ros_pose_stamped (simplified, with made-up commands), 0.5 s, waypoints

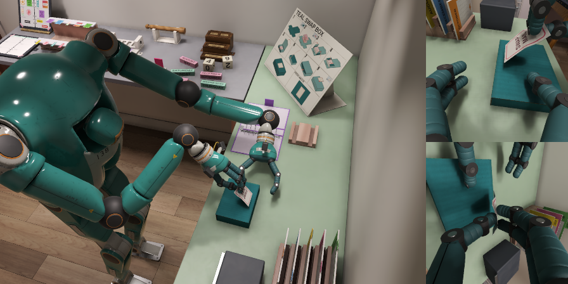R 561 7 107, 66 -3 -75, 75 -1 66, 0, tips 0 -8 145, 12 7 146, -12 6 146. L 610 63 55, 4 -91 -41, -100 -6 4, 86, tips 0 52 146, 12 -50 147, -12 -51 147. Base. Camera 719 -611 989, -24 64 -73, 95 30 -5
right_pose: {position: {x: 0.5610, y: 0.0066, z: 0.1073}, orientation: {x: 0.668, y: 0.655, z: 0.239, w: 0.260}}
right_gripper: {position: 0.0000}
right_thumb: {thumb_x: 0.0000, thumb_y: -0.0078, thumb_z: 0.1446}
right_index: {index_x: 0.0115, index_y: 0.0070, index_z: 0.1462}
right_middle: {middle_x: -0.0115, middle_y: 0.0061, middle_z: 0.1460}
left_pose: {position: {x: 0.6102, y: 0.0628, z: 0.0549}, orientation: {x: 0.619, y: -0.568, z: 0.385, w: 0.382}}
left_gripper: {position: 0.0855}
left_thumb: {thumb_x: 0.0000, thumb_y: 0.0522, thumb_z: 0.1455}
left_index: {index_x: 0.0115, index_y: -0.0504, index_z: 0.1469}
left_middle: {middle_x: -0.0115, middle_y: -0.0505, middle_z: 0.1468}
base: {forward: 0.0000, left: 0.0000, turn_left: 0.000}

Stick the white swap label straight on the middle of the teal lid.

right_pose: {position: {x: 0.5604, y: 0.0085, z: 0.0993}, orientation: {x: 0.668, y: 0.653, z: 0.246, w: 0.259}}
right_thumb: {thumb_x: 0.0000, thumb_y: -0.0061, thumb_z: 0.1438}
right_index: {index_x: 0.0115, index_y: 0.0059, index_z: 0.1454}
right_middle: {middle_x: -0.0115, middle_y: 0.0055, middle_z: 0.1467}
left_pose: {position: {x: 0.6111, y: 0.0628, z: 0.0538}, orientation: {x: 0.616, y: -0.571, z: 0.383, w: 0.384}}
left_gripper: {position: 0.0857}
left_thumb: {thumb_x: 0.0000, thumb_y: 0.0526, thumb_z: 0.1456}
left_index: {index_x: 0.0115, index_y: -0.0507, index_z: 0.1469}
left_middle: {middle_x: -0.0115, middle_y: -0.0509, middle_z: 0.1468}
base: {forward: 0.0005, left: -0.0001, turn_left: 0.000}
